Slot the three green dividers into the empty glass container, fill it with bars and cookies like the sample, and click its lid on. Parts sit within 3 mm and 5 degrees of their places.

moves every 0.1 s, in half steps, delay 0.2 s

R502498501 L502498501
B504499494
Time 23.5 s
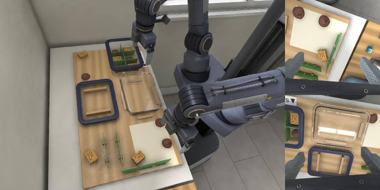C555 R514646400500600500547500412110e563577460 L544662315500600500547500412110e618579323

B513497479
B523495462
B528493455
B525494459
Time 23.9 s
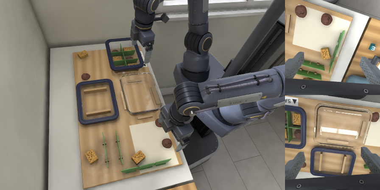C555 R511645403500600500544500410110e562577461 L538661317500600500544500410110e614579323

L502498501 B516496474
hold
hold
hold
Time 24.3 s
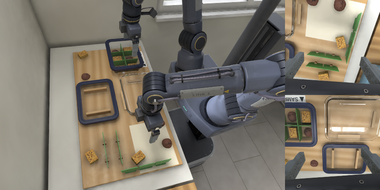C555 R501646412501600500535500406110e559577465 L520662324501600500535500406110e596579322

hold
hold
R500500500
hold
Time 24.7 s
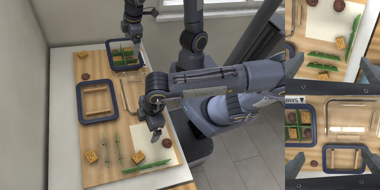C555 R502646412500600500535500406110e559577465 L521662324500600500535500406110e596579322

hold
hold
R490512503500500500460 L503512495500500500460
R475528506500498500460 L506530486500502500460
R453550510500496500460 L508554472500504500460
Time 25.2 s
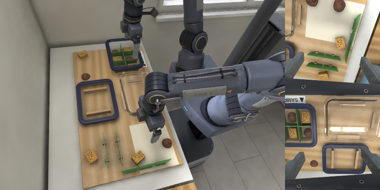C555 R502646412500600500535500406110e558577465 L521662324500600500535500406110e596579322

R438566515 L510572464500506500500
R428578517500496500460 L511584459500506500500
R424582517501496502500 L514590456500506500460
R424582517501494502500 L513592454499506502460
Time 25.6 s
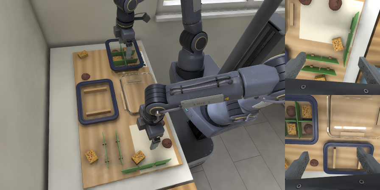C555 R493655414501600500537500407086e552578462 L522672319500600500533500406096e593580320

R422584517499494502500 L513594454499506502460
R422584517 L512588457500506500460
R424582517501496502500 L511580461500506500460
R422582517500494500500 L509564468500504500469
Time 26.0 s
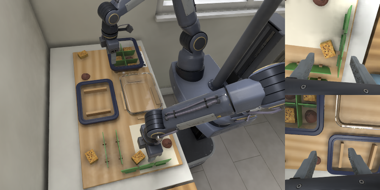C555 R475675418500600500541500409060e534587457 L525693308500600500528500404062e585586314

R424582517 L506542479499504502500
R424582517499496502500 L503518491
R424584517499496502500 L505506496500500500500
R425578516501494502500 L502498499
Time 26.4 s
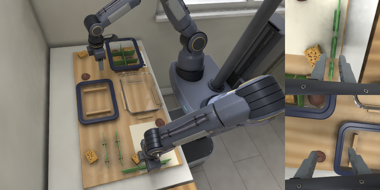C555 R459692421501600500543500410060e519599453 L526705303500600500525500403024e581590311

R431572514 L501498502500500500500
R445558512501496502500 L501498502
R463538509
R480518504
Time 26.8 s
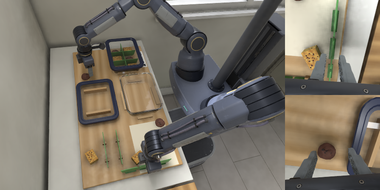C555 R444708424501600500546500411060e508615450 L526705303500600500525500403024e581591311

hold
hold
hold
hold
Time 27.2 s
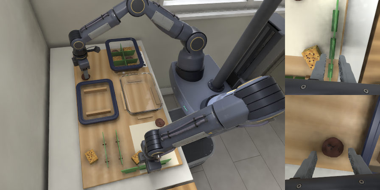C555 R440712425500600500547500412060e506618450 L526705302500600500525500403024e581590311

hold
R504496501 L502498501
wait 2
L502498499
hold
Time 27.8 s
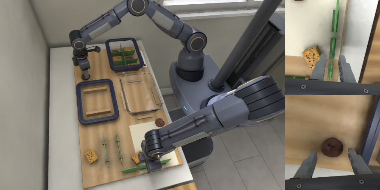C555 R441712425500600500547500412060e506617450 L526705302500600500525500403024e581590311

hold
L502516499
L502532499
L502542501
L502538501
L502524501
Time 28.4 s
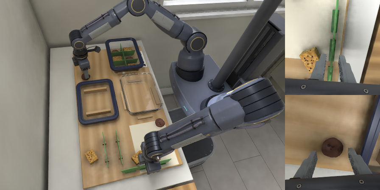C555 R441712425500600500547500412060e506617450 L526709302500600500525500403024e579592310

L502508499
hold
L502500501500500500476
hold
hold
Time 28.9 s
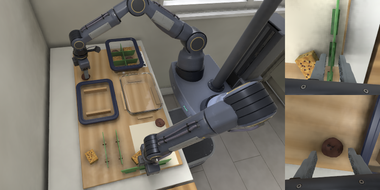C555 R441712425500600500547500412060e506617450 L526714302500600500525500403024e576594309

hold
hold
hold
L502496499
